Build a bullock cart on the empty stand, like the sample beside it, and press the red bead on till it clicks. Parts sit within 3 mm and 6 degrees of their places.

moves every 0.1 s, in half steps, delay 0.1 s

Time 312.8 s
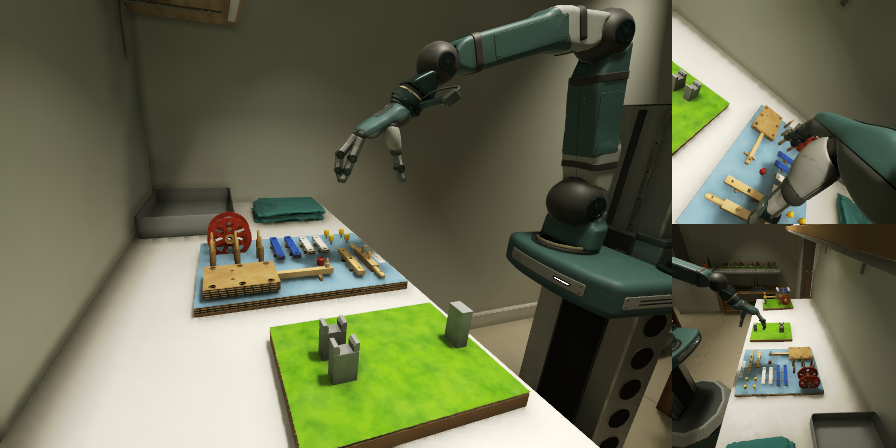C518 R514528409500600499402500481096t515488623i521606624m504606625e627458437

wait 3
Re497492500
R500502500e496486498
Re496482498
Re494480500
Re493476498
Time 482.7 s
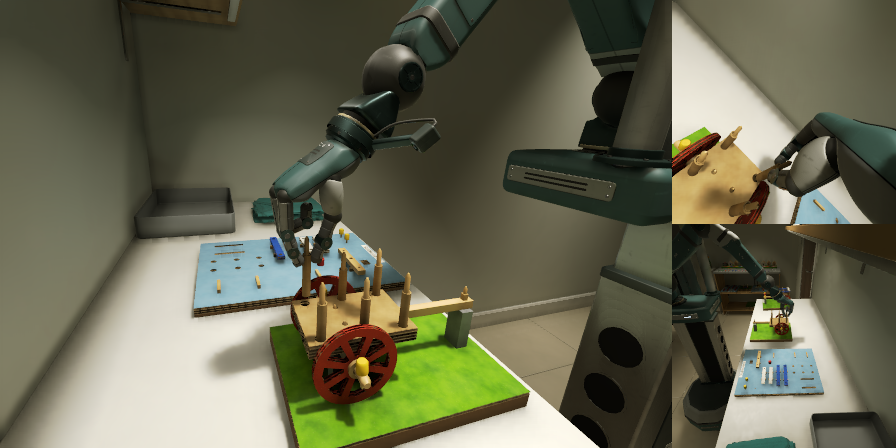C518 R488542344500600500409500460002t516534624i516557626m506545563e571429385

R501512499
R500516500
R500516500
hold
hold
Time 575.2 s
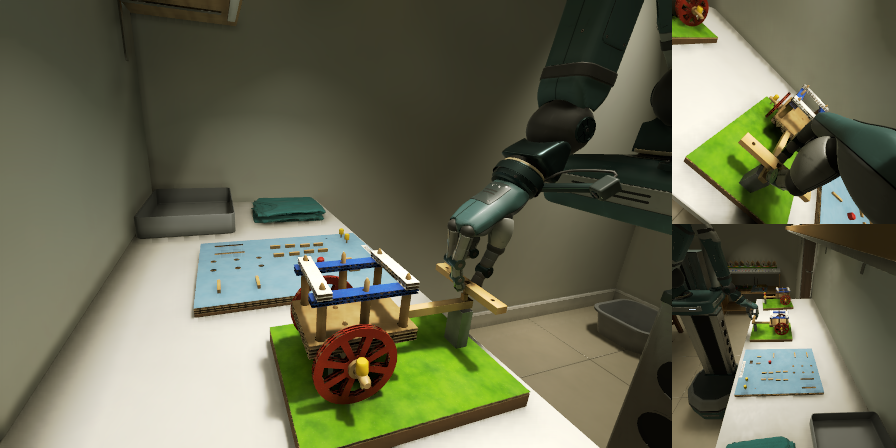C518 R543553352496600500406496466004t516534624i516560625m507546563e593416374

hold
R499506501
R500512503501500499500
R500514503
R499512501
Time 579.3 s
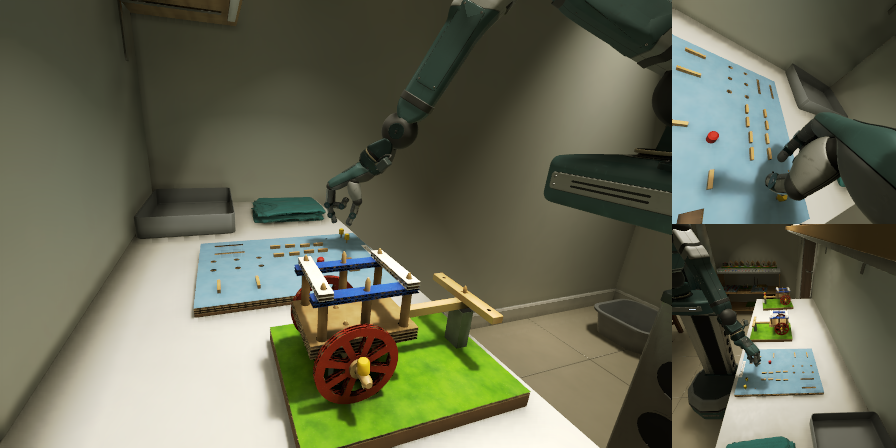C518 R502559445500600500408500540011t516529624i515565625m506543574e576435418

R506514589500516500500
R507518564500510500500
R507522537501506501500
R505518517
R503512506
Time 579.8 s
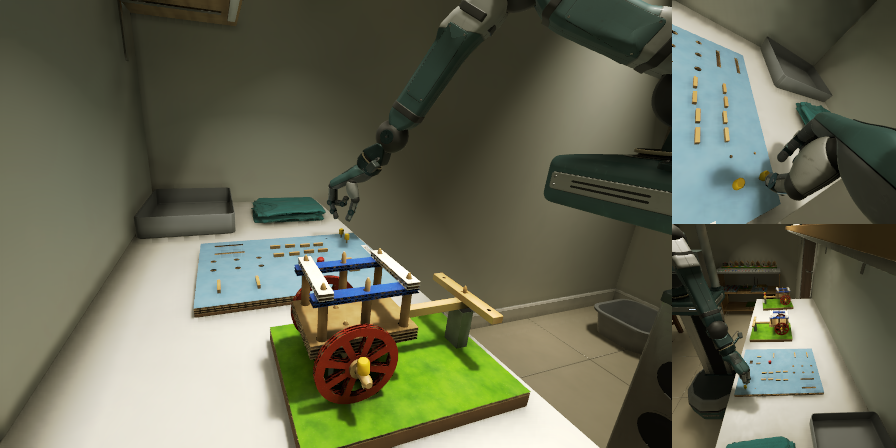C518 R503564462500600500413500549011t516529624i515565625m506543574e576441426

R500506503
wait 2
R501500499
hold
R500506497t500502500i500498500
R500516497499500499500t500506499i501494499m500500497
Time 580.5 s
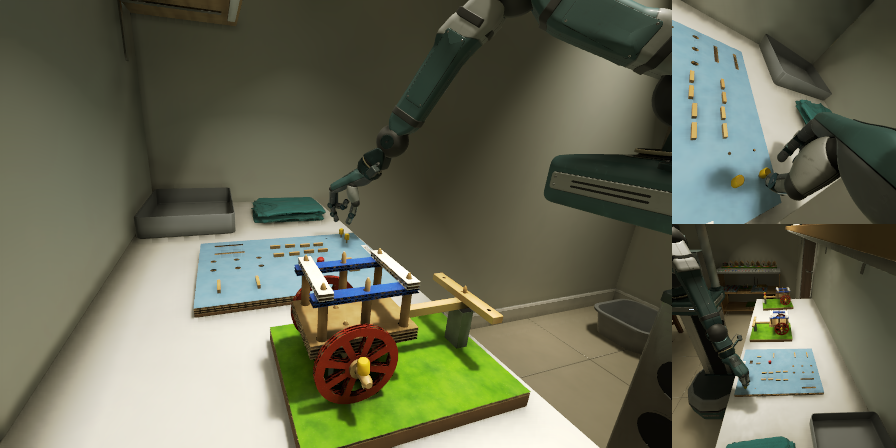C518 R503565462500600500413500549011t516529624i515565625m506543574e575442426

R500524497t500502500i500498500m500501500
R501528499t499499500i499501500m500500501
R500522500
R500516500
R500510500
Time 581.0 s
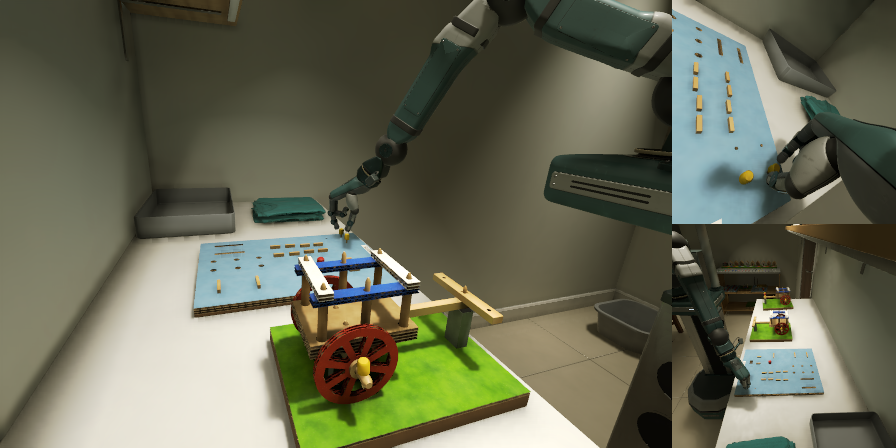C518 R503571462501600499413501549008t515530624i515564625m507543575e573446427

R500508500
hold
hold
hold
Rt500504500i500496500
hold
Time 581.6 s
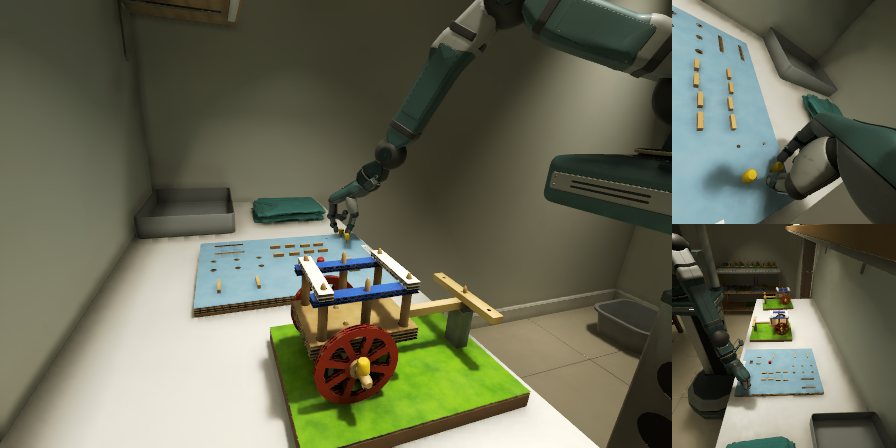C518 R503573462500600499413501549009t515530624i515564625m507543575e573447427

Rt500504500i500495500
Rt500504500i501495500
Ri501495500
Rt500502499i500497499m500500499
Rt501506498i501494497m500500497
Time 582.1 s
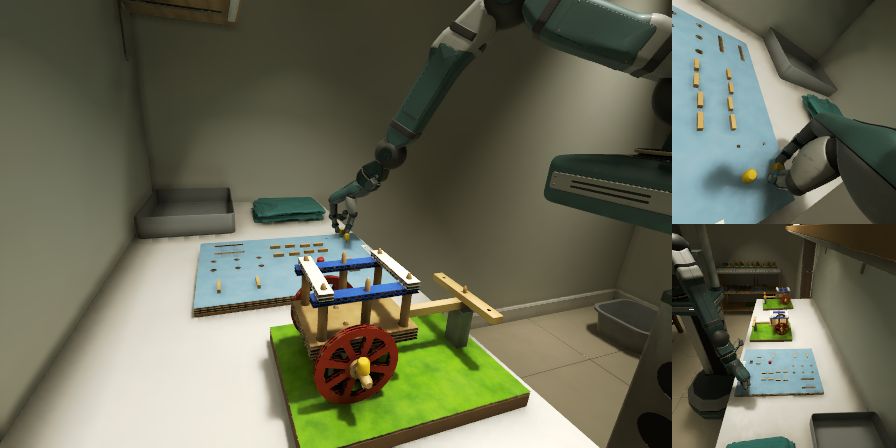C518 R503573462500600499413501549002t515534625i516559626m507543575e573447427

Rt501507498i501493497
R500498500t501508498i501493498m500500497
R500494500m500500497
R500488500m500500497
R501478499i501492498m500500497
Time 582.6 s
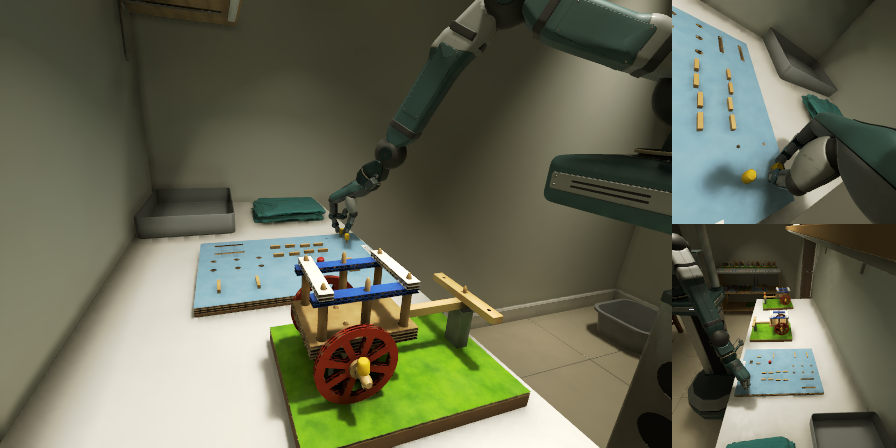C518 R503572462500600499413501549001t515535624i516558625m507544571e573447427

R499468490500498500500
R497458473500496500500m500500497
R494456449500490500500
R492462420500486500500m500500497
R493468401500482500500
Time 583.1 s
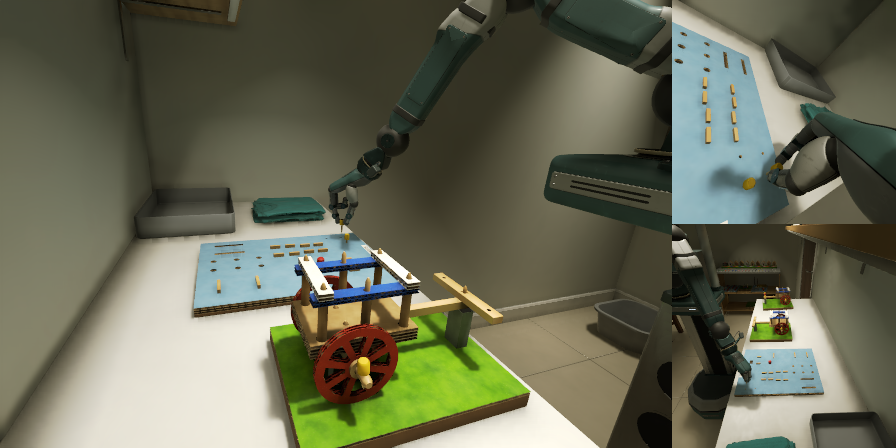C518 R502563454500600500411500545001t515535624i516558626m507544566e575438420

R495474394500480500500m500500497
R498480391499480499500
R502482390499480499500
R508482390500480500500m500501499
R512482392500480500500
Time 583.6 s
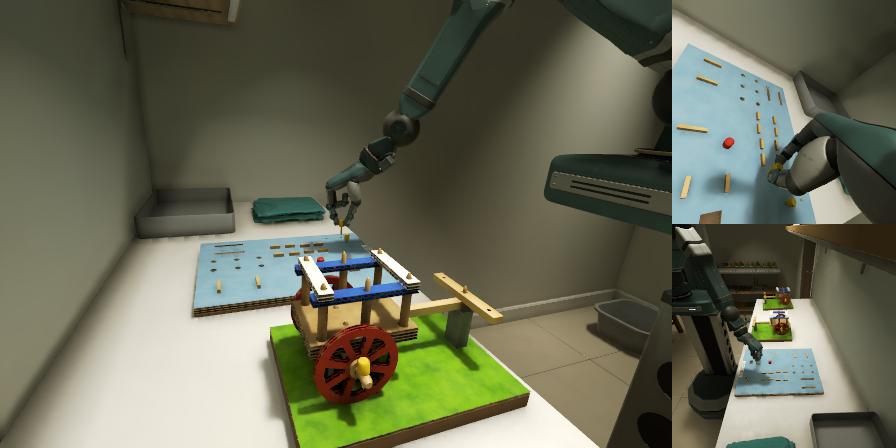C518 R502557427501600500404501528001t515535624i516558626m507544563e577430407

R516480390499480499500
R519480390497480500500
R526480392499480501500
R530482394500478500500
R535480395499478499500
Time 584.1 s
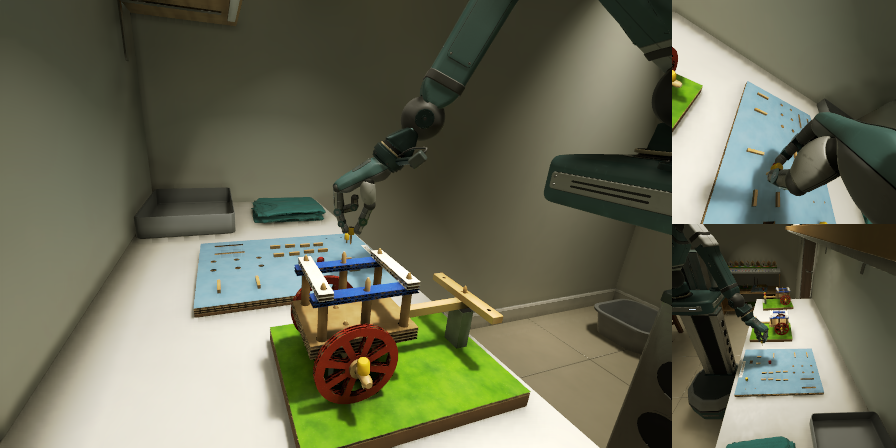C518 R507551400500600500401500510002t515535624i516558626m507545562e582423395

R539480397499478499500
R543480399499478499500
R550480400499478499500
R554480402499478499500
R558478406499478501500
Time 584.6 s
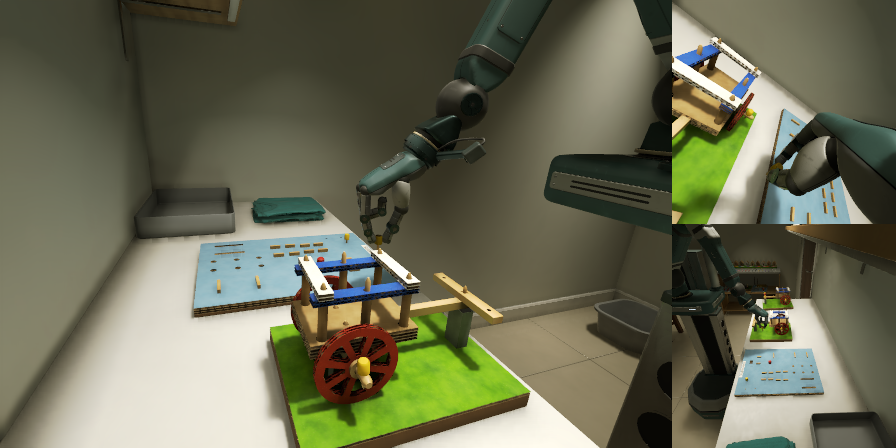C518 R518546374501600500401501490002t515535624i516558626m507545562e590416384

R562478408499476501500
R566478412499476499500
R572480416499476499500
R577482419499476499500
R573492428499478499500
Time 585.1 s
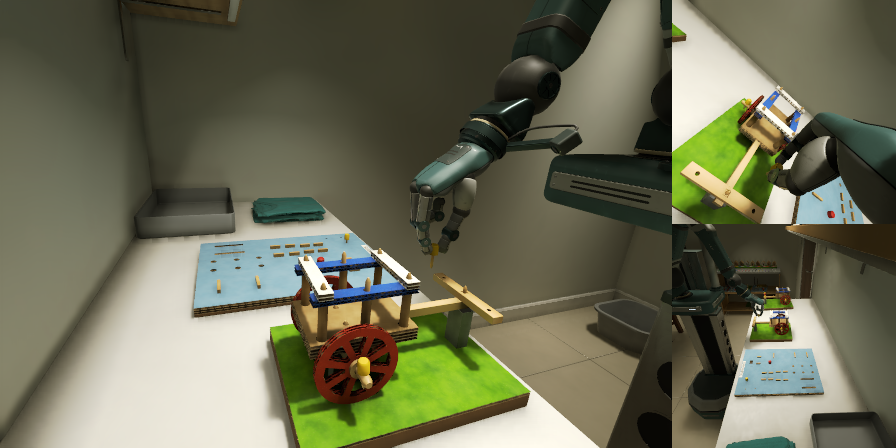C518 R535541352500600500405500469002t515535624i516558626m507545562e602410377

R562508443499480499500
R543520461499486499500
R522526477
R509522489
R503514497
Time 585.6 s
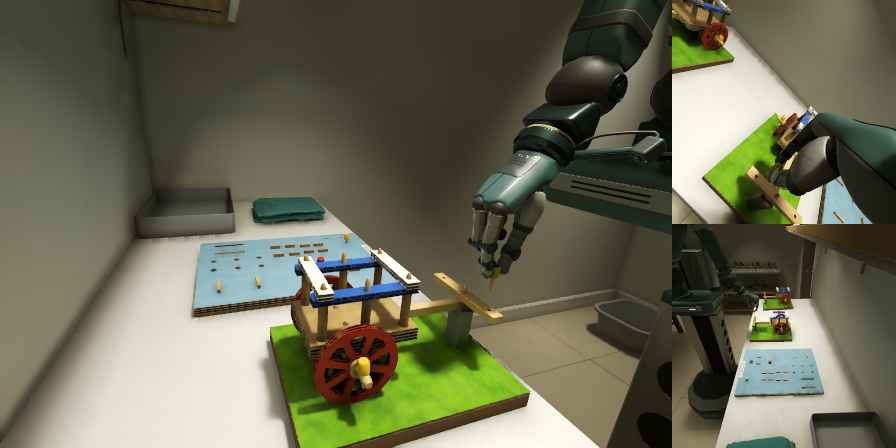C518 R547544342501600500409501458002t515535624i516558626m507545562e602411373

R501506499
hold
hold
hold
R500504500499500501500
R500506500497502503500
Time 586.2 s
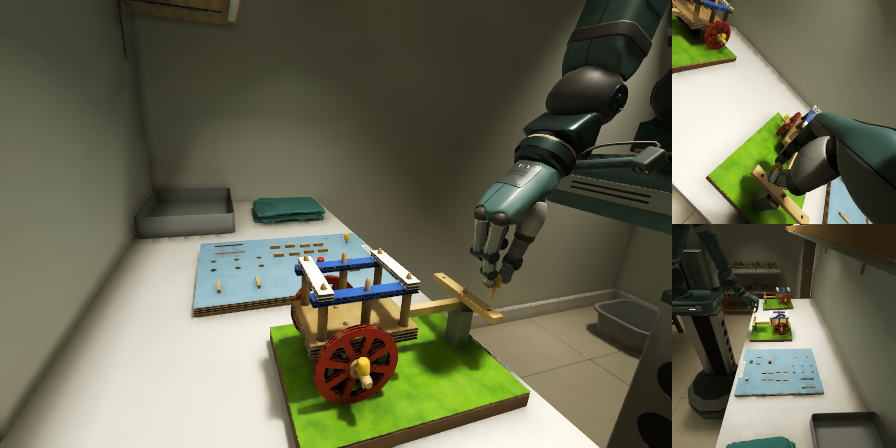C518 R547545342501600500409500458002t515535624i516558626m507545562e602411372

R500510500
R500514500
R500516500
R500514500
R500508500
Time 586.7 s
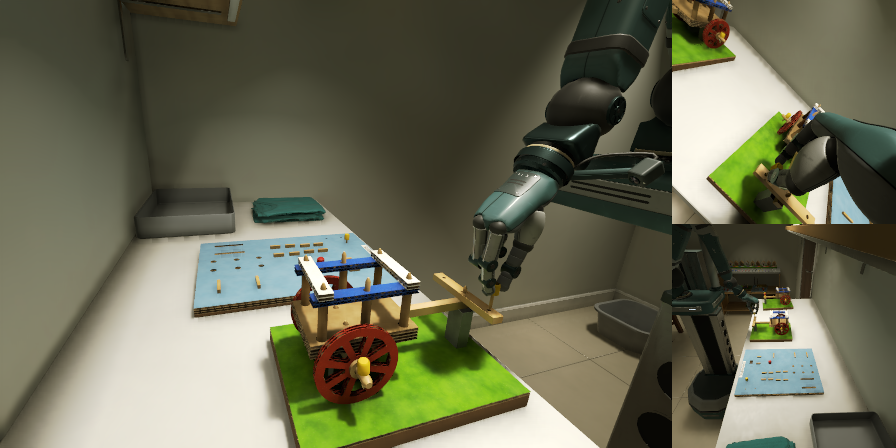C518 R547548342500600498409499458002t515535624i516558626m507545562e599413371

hold
hold
R501508501
R501514501
R500516500
